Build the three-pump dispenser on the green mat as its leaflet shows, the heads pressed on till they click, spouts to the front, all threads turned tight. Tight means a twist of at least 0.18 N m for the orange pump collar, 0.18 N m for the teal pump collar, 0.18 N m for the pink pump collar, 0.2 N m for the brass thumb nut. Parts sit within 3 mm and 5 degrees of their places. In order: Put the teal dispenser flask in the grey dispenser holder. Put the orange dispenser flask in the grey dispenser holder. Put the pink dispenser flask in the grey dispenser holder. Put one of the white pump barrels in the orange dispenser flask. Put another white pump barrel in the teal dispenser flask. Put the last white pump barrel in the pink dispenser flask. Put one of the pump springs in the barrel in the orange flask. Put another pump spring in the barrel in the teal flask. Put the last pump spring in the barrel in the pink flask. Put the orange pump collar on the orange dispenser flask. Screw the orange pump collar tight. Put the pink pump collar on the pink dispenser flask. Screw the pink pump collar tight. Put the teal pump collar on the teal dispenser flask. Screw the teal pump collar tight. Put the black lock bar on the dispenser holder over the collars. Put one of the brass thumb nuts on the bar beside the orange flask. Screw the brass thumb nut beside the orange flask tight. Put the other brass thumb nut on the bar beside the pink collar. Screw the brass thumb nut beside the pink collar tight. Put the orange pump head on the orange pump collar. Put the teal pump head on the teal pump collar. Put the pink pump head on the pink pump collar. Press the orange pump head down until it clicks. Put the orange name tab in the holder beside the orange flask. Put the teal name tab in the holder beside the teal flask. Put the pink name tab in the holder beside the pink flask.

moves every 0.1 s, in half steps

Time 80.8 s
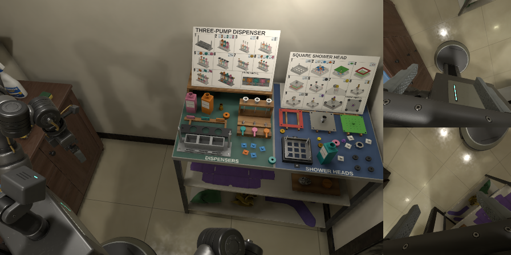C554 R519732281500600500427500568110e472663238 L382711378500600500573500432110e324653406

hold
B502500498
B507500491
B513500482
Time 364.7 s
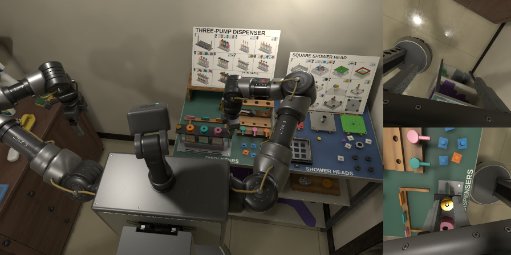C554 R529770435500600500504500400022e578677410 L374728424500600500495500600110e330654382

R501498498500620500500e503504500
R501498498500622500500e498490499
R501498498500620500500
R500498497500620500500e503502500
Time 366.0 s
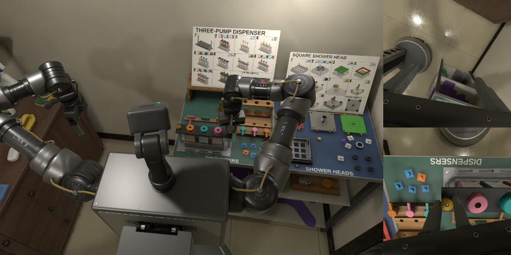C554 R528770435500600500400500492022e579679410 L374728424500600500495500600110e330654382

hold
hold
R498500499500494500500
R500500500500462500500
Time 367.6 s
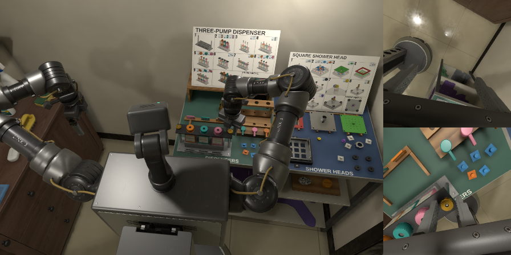C554 R529770435500600500590500456033e575670410 L374728424500600500495500600110e330654382

R500500500500382500500e491484498
R500500500500380500500
R498500499500378500500
R498500499502380501500
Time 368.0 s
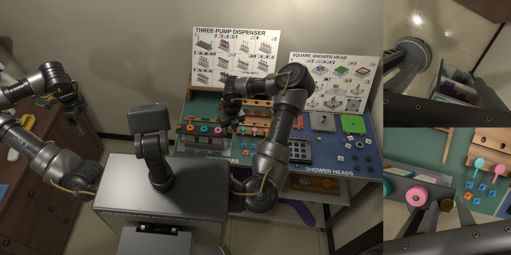C554 R528770435500600500591500542033e573667409 L374728423500600500495500600110e330654382

R500502500500382500500e503500500
R502502501500380500500
R500500500500378500500e503502500
R501500498500380500500
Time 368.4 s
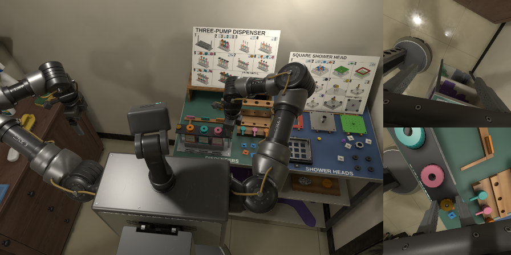C554 R528771435500600500524500597033e573667409 L374728424500600500495500600110e330654382

R501500498500380500500
R500500500500380500500e500500500
R500500500500384500500e507510500
R500500500500402500500
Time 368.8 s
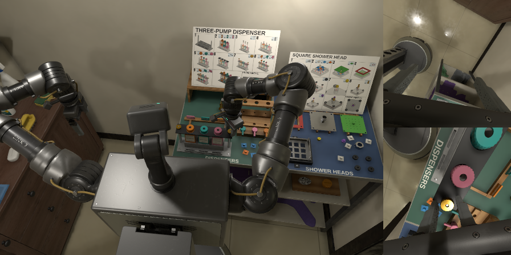C554 R528771435500600500442500581033e573667409 L374728423500600500495500600110e330654382

R500500500500428500485
R500500500500460500500
hold
hold
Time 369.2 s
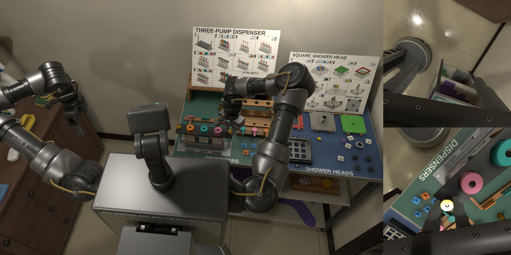C554 R528771435500600500423500564023e573667409 L374728424500600500495500600110e330654382

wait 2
R500500500500506500495
R500500500500538500500
R500500500500576500500
R500500500500602500500
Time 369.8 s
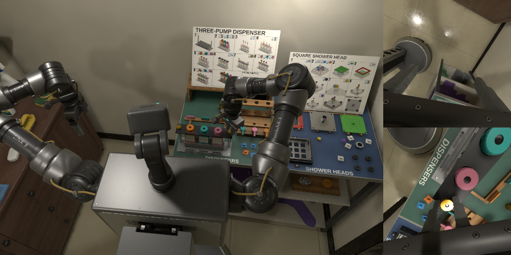C554 R528771435500600500445500583022e574668410 L374728423500600500495500600110e330654382

R500500500500614500500
R500500500500620500500e507512500
R500500500500620500500
R500500500500620500500
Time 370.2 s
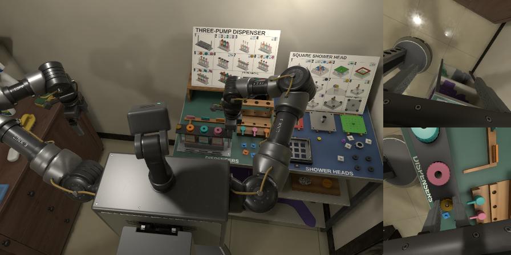C554 R528771435500600500528500596022e575671410 L374728423500600500495500600110e330654382

R500500500500620500500
R500500500500620500500e507512500
R500500500500620500500
R500500500500622500500
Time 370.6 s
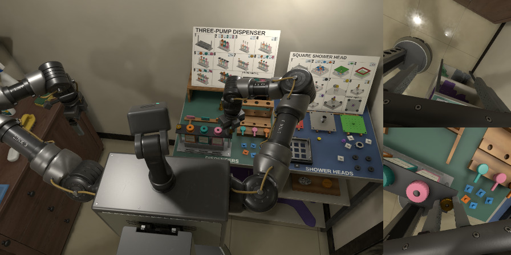C554 R528771435500600500593500538022e577675410 L374728423500600500495500600110e330654382

R500500500500620500500
R500500500500618500500e504512501
R500500500500620500500
R500500500500620500500e497496500
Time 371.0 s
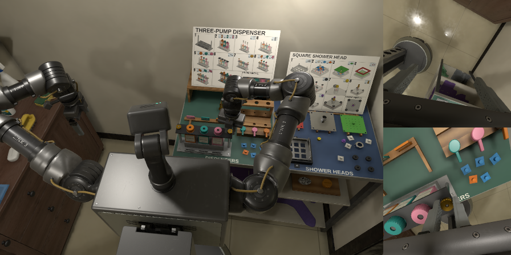C554 R528771435500600500588500452022e578678410 L374728423500600500495500600110e330654382

R500500500500622500500e498490499
R500500500500620500500
R500500500500622500500e506508499
R500500500500620500500e494492501
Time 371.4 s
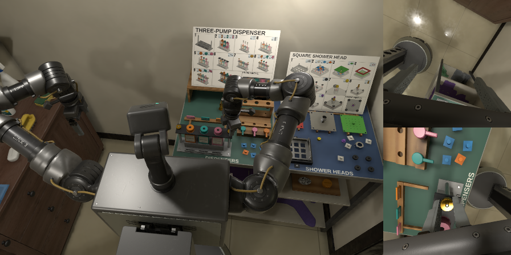C554 R528771435500600500516500401022e579678410 L374728424500600500495500600110e330654382

R500500500500620500500
R500500500500620500500e503506500
R500500500500620500500e503504500
R500500500500620500500e494492501
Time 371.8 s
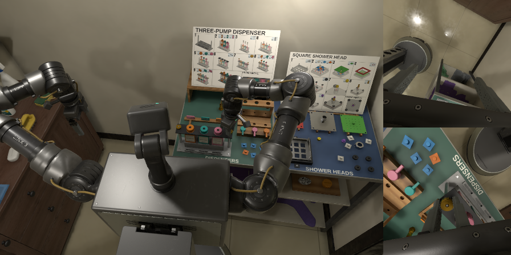C554 R528771435500600500434500425022e579678410 L374728424500600500495500600110e330654382

R500500500500618500500
R501500498500600500500e500504500
R501500498500578500500
R500500500500544500500
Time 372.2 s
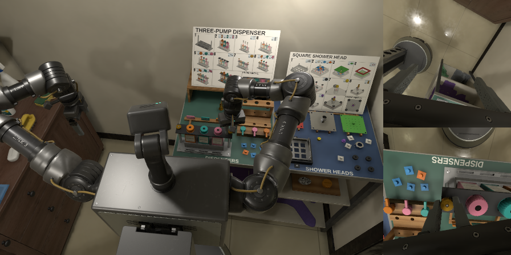C554 R528771435500600500401500489022e579678410 L374728424500600500495500600110e330654382

hold
hold
hold
R500500500500500500511
hold
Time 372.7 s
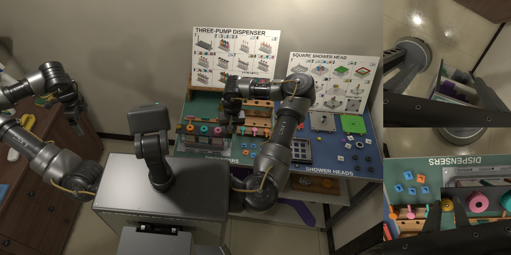C554 R528771435500600500400500496022e579679410 L374728424500600500495500600110e330654382

hold
hold
R501500498500494500500
R501500498500464500500
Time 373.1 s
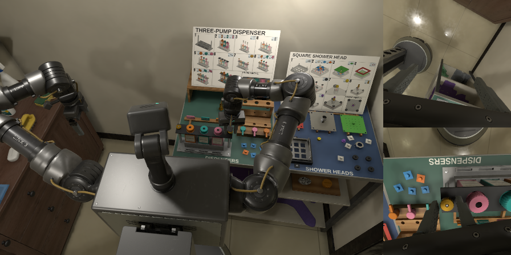C554 R528771435500600500400500495033e579679410 L374728424500600500495500600110e330654382

R500500500500428500500
R500500500500402500500e489484502
R500500500500386500500
R500500500500380500500
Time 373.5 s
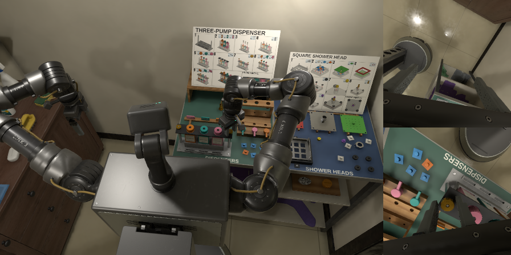C554 R528771435500600500425500433033e578676410 L374728424500600500495500600110e330654382

R500500500500380500500
R500498500500380500500e490480500
R500498500500380500500
R501500498500380500500
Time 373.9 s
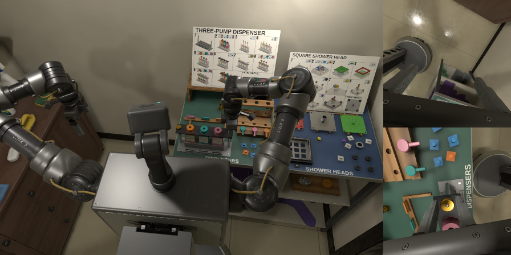C554 R528771435500600500505500400033e576673410 L374728424500600500495500600110e330654382

R501500498500378500500e491482498
R500500500500380500500
R500500500500382500500
R500500500502380501500e491482498
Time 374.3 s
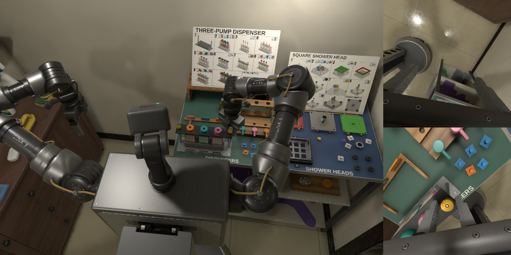C554 R528771435500600500574500433033e574670410 L374728423500600500495500600110e330654382

R501500498502380501500
R501498498500378500500
R500498500500378500500e500502500
R499500502500382500500
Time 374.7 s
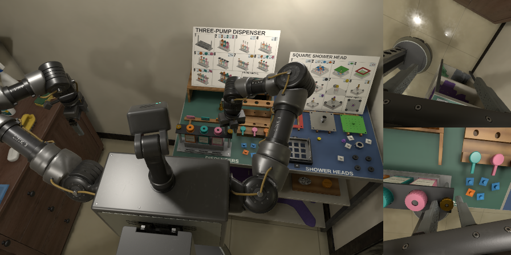C554 R528771435500600500596500527033e573667410 L374728423500600500495500600110e330654382

R500502500500380500500
R500500500500380500500e502506501
R501500498500380500500
R501500498500380500500
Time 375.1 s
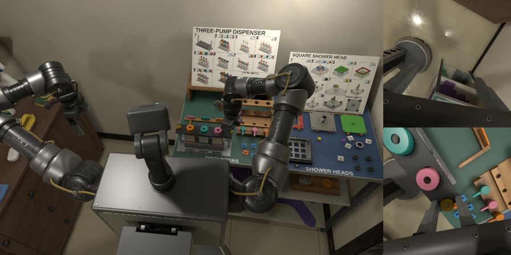C554 R528771435500600500540500592033e573668410 L374728424500600500495500600110e330654382

R500498500500378500500e503500500
R500500500500378500500
R500500500500384500500
R500500500500404500500
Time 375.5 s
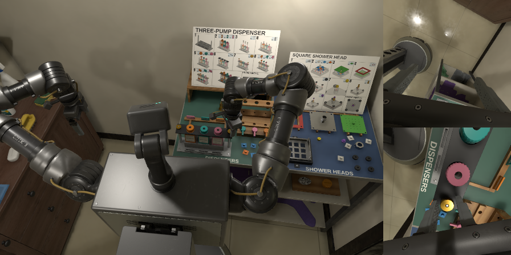C554 R528771435500600500454500589033e573667410 L374728424500600500495500600110e330654382

R500500500500428500485
R500500500500462500500
R500500500500488500500
hold
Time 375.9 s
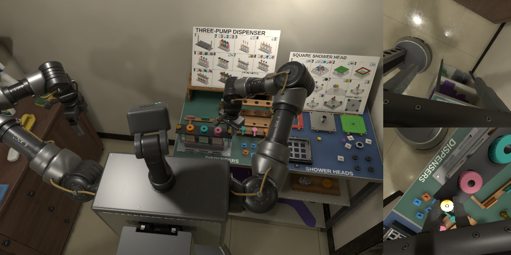C554 R528771435500600500427500568023e572666410 L374728423500600500495500600110e330654382

R500500500500506500500
R500500500500538500500
R500500500500574500495
R500500500500600500500e507510500
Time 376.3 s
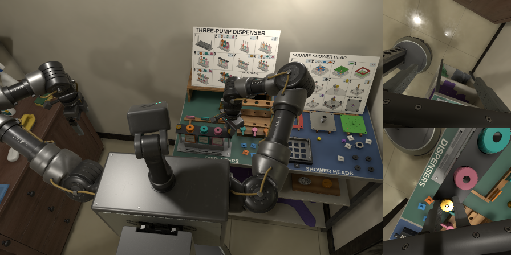C554 R528771435500600500448500585023e573667410 L374728424500600500495500600110e330654382

R500500500500612500500
R500500500500618500500
R500500500500620500500
R500500500500620500500e510514500
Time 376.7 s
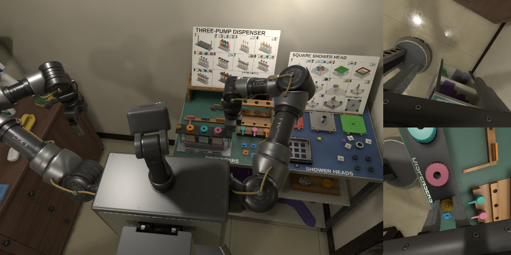C554 R528771435500600500531500595022e575671410 L374728424500600500495500600110e330654382

R500500500500620500500
R500500500500620500500
R500500500500622500500e507514500
R500500500500620500500
